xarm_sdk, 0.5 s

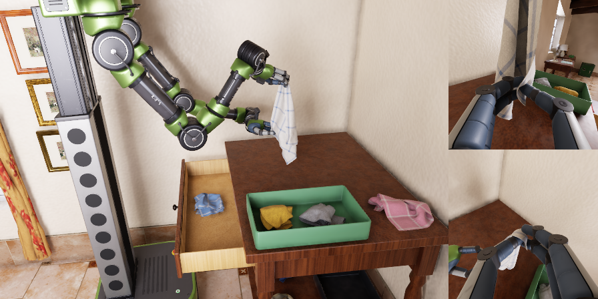R 677 -55 1191, 84 24 -49, 47 -77 43, 0, tips 0 -4 145, 12 6 147, -12 0 146. L 655 1 957, 49 -87 0, -87 -49 0, 0, tips 0 4 141, 12 -4 144, -12 -5 143. Base. Camera 258 -1309 1542, 12 89 -43, 99 -16 -5
right.set_servo_cartesian([676.9, -55.2, 1191.2, 138.5, -49.6, 65.2])
right.set_gripper_position(0)
right.move_thumb(0.0, -3.6, 145.0)
right.move_index(11.5, 5.9, 147.5)
right.move_middle(-11.5, 0.4, 145.8)
left.set_servo_cartesian([654.7, 1.1, 957.2, 143.1, -89.9, -23.5])
left.set_gripper_position(0)
left.move_thumb(0.0, 3.5, 141.0)
left.move_index(11.5, -4.2, 143.7)
left.move_middle(-11.5, -5.4, 143.3)
base.move(0.0, 0.0, 0.0)

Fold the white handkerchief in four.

right.set_servo_cartesian([676.7, -55.2, 1191.3, 138.5, -49.7, 65.2])
right.move_thumb(0.0, 27.1, 124.0)
right.move_index(11.5, -21.8, 131.5)
right.move_middle(-11.5, -22.3, 132.1)
left.set_servo_cartesian([654.5, 1.2, 957.1, 150.2, -89.9, -30.6])
left.move_thumb(0.0, -16.9, 127.1)
left.move_index(11.5, 13.2, 134.3)
left.move_middle(-11.5, 10.4, 134.7)
base.move(0.1, 0.0, 0.0)
